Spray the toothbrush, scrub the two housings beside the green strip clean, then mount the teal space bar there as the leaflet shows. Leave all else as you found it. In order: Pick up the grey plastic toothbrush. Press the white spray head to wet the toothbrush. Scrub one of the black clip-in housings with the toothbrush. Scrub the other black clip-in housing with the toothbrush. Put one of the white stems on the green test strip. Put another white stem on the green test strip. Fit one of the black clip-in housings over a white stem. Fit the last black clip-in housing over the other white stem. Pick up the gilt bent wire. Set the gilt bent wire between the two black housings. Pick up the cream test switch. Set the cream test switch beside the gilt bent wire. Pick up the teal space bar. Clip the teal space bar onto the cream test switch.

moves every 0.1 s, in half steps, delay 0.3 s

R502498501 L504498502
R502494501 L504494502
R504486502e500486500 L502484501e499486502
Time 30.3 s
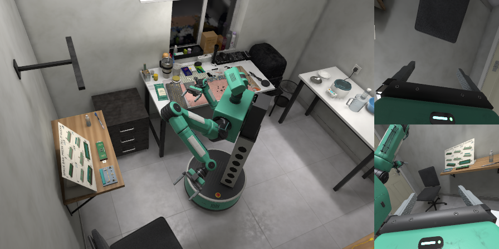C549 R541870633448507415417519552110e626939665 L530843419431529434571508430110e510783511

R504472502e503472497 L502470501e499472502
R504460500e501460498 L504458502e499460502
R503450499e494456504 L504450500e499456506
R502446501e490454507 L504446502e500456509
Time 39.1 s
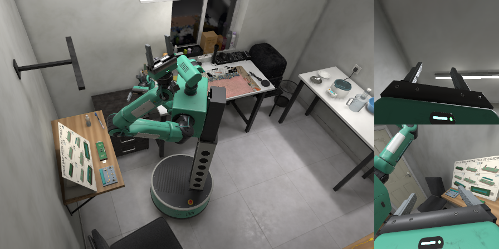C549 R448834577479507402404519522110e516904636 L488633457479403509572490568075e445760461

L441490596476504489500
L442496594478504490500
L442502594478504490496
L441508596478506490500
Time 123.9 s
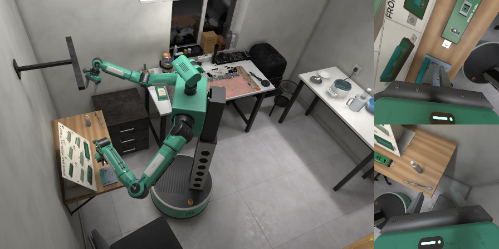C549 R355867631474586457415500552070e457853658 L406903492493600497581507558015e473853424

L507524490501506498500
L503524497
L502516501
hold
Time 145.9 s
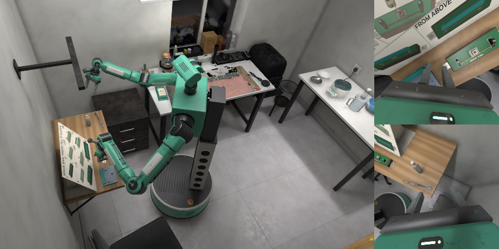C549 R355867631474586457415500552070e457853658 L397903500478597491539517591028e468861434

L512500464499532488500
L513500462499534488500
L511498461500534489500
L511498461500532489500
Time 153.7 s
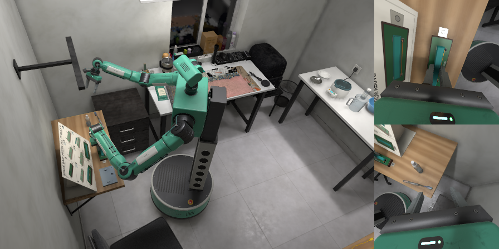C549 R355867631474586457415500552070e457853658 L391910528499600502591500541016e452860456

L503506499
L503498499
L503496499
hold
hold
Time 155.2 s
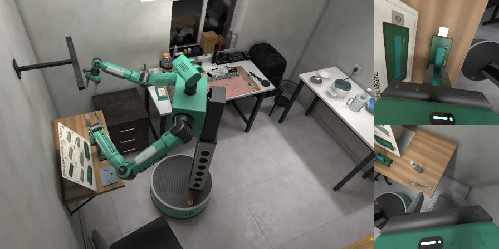C549 R355867631474586457415500552070e457853658 L391909527500600500591500540016e451860456

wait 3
L502500496
hold
hold
L501508498
L501518498
L502524496
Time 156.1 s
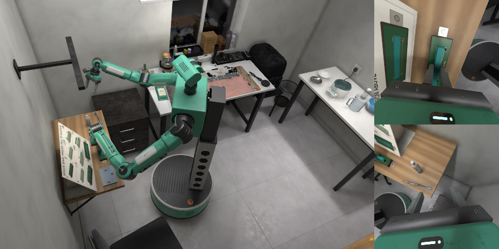C549 R355867631474586457415500552070e457853658 L391909528500600500592500540016e452860456

L502530496
L502530496
L502530496
hold
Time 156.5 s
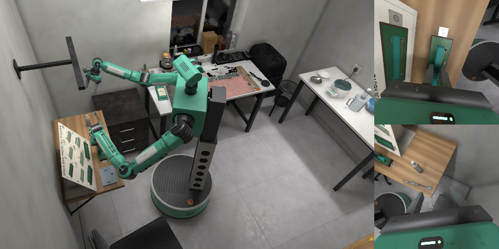C549 R355867631474586457415500552070e457853658 L391910528500600499592500540016e452860457

hold
L502522496
L502514496
L502506496
L502498496
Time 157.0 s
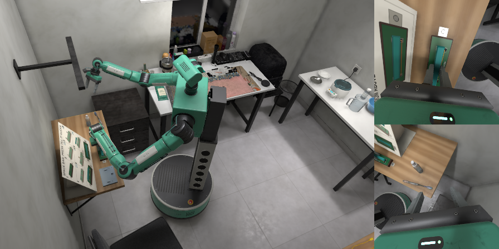C549 R355867631474586457415500552070e457853658 L391910528500600500592500540016e452860457

hold
hold
hold
hold
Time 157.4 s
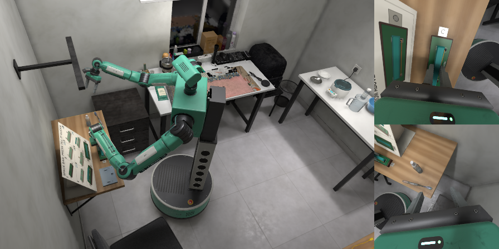C549 R355867631474586457415500552070e457853658 L391910528501600500592499540016e452860457

hold
hold
L502500496500500500518
hold
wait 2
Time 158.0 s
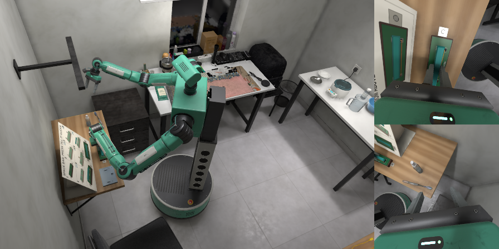C549 R355867631474586457415500552070e457853658 L391910528500600500592500540016e452860457

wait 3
L502498501
hold
L502498501
L502498501
hold
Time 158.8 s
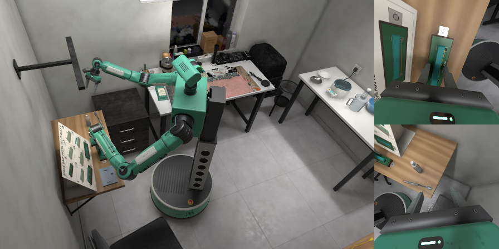C549 R355867631474586457415500552070e457853658 L391910527501600500592500540034e452860456

hold
L502488501499500502503
L503478499499500502506
L504462500
L508450501499500502516
L516436507497500512500e489476491
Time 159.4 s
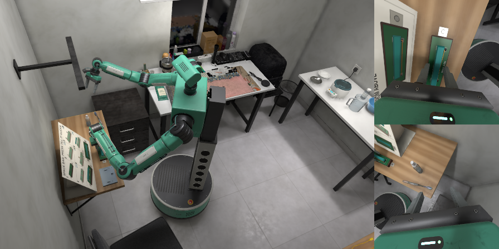C549 R355867631474586457415500552070e457853658 L391909528500600500592500540040e452860457

L526428510490500522517
L534424513487500529500
L535426514486500531507
L530442511488500526500
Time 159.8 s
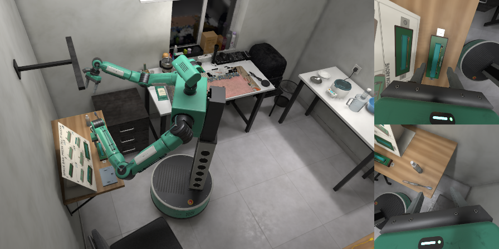C549 R355867631474586457415500552070e457853658 L393897529494600497591507540066e450857455

L521460507493500516500e487478501
L512480503497500507500e489480500
L504494500
hold
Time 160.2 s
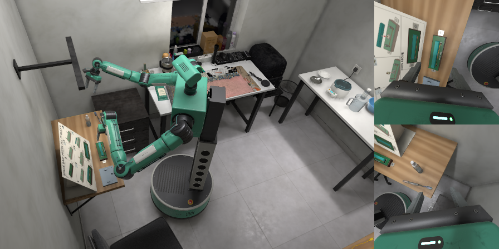C549 R355867631474586457415500552070e457853658 L400883531473596488588529539080e448852453

hold
hold
hold
hold
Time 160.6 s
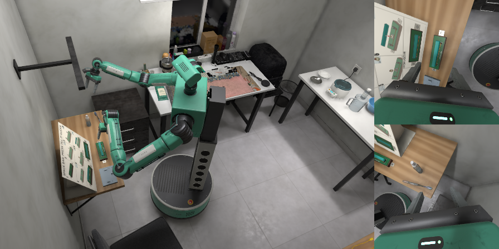C549 R355867631474586457415500552070e457853658 L400882532472595488587531538080e447850453

hold
hold
hold
hold
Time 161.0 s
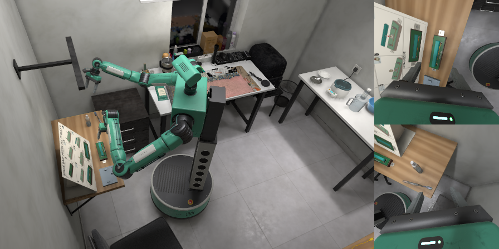C549 R355867631474586457415500552070e457853658 L400882532472595488587531538080e447850453

hold
hold
hold
hold
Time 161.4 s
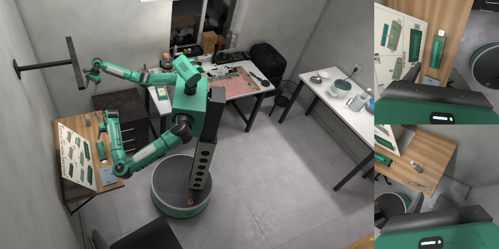C549 R355867631474586457415500552070e457853658 L400882532472595488587531538080e447850453

done
